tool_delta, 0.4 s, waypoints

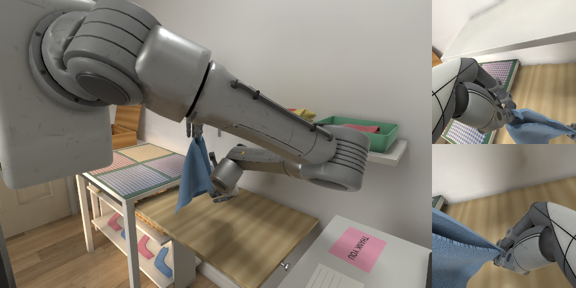R 2 444 836, -56 66 50, 79 25 56, 0, tips 18 47 134, 26 56 136, 7 47 133, -12 51 132. L -64 223 854, 0 100 0, 0 0 -100, 0, tips 18 -46 134, 27 -58 135, 6 -61 136, -12 -53 131. Base. Camera 1299, 1 29 96, 100 -2 0

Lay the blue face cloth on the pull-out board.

R487518446496476492500t505540477i493475488m498494497r500500500 L501473518501501553500t505463479i493521490m499515492 B500500500
